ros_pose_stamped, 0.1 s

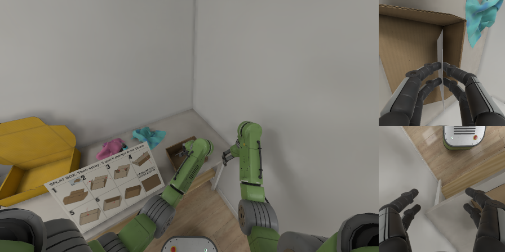R 490 -251 140, 0 0 -100, -1 100 0, 92, tips 19 -54 147, 18 54 147, -18 54 147, -18 -55 147. L 594 22 107, 52 32 -79, 68 41 61, 0, tips 18 5 148, 18 -8 148, -18 -7 147, -18 6 148. Base. Camera 116 0 783, 72 1 -70, 1 -100 0
right_pose: {position: {x: 0.4899, y: -0.2506, z: 0.1400}, orientation: {x: -0.007, y: 1.000, z: 0.001, w: 0.002}}
right_gripper: {position: 0.0924}
right_thumb: {thumb_x: 0.0185, thumb_y: -0.0540, thumb_z: 0.1468}
right_index: {index_x: 0.0184, index_y: 0.0544, index_z: 0.1467}
right_middle: {middle_x: -0.0184, middle_y: 0.0545, middle_z: 0.1467}
right_ring: {ring_x: -0.0184, ring_y: -0.0546, ring_z: 0.1465}
left_pose: {position: {x: 0.5939, y: 0.0218, z: 0.1071}, orientation: {x: 0.464, y: 0.825, z: 0.283, w: 0.155}}
left_gripper: {position: 0.0000}
left_thumb: {thumb_x: 0.0180, thumb_y: 0.0048, thumb_z: 0.1478}
left_index: {index_x: 0.0184, index_y: -0.0077, index_z: 0.1481}
left_middle: {middle_x: -0.0184, middle_y: -0.0066, middle_z: 0.1473}
left_ring: {ring_x: -0.0184, ring_y: 0.0063, ring_z: 0.1478}
base: {forward: 0.0000, left: 0.0000, turn_left: 0.000}

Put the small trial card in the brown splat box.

right_pose: {position: {x: 0.4898, y: -0.2505, z: 0.1400}, orientation: {x: -0.007, y: 1.000, z: 0.001, w: 0.002}}
right_thumb: {thumb_x: 0.0185, thumb_y: -0.0542, thumb_z: 0.1468}
right_index: {index_x: 0.0184, index_y: 0.0536, index_z: 0.1467}
right_middle: {middle_x: -0.0184, middle_y: 0.0548, middle_z: 0.1466}
right_ring: {ring_x: -0.0184, ring_y: -0.0555, ring_z: 0.1467}
left_pose: {position: {x: 0.5913, y: 0.0200, z: 0.0776}, orientation: {x: 0.463, y: 0.820, z: 0.294, w: 0.166}}
left_thumb: {thumb_x: 0.0185, thumb_y: -0.0068, thumb_z: 0.1424}
left_index: {index_x: 0.0184, index_y: 0.0108, index_z: 0.1399}
left_middle: {middle_x: -0.0184, middle_y: 0.0090, middle_z: 0.1399}
left_ring: {ring_x: -0.0184, ring_y: -0.0104, ring_z: 0.1400}
base: {forward: 0.0001, left: -0.0001, turn_left: 0.000}
